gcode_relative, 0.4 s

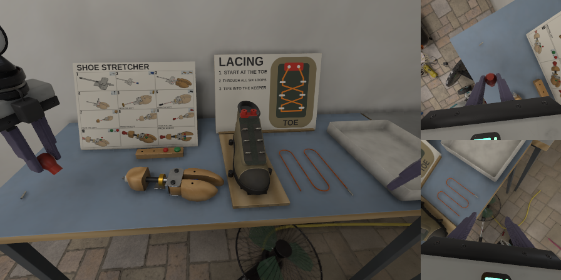R 387 -352 145, 33 -11 -94, -78 -59 -20, 84. L 449 404 141, 4 14 -99, 98 -21 1, 32. Base. Head 4 36. Camera 158 7 426, 81 6 -58, 8 -100 0

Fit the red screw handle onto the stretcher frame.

T2 G91 G1 X49.7 Y-90.3 Z-17.4 A-18.6 B4.7 C8.7 S0.4
